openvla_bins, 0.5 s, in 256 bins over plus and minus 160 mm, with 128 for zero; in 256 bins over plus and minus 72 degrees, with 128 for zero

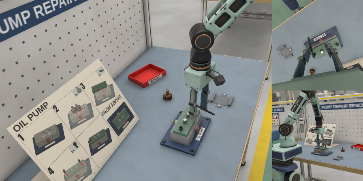R 224 70 901, 12 82 57, -67 48 -56, 57. Base. Camera 702, -11 -81 -57

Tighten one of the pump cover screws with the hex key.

156 125 129 115 137 117 25 128 128 128
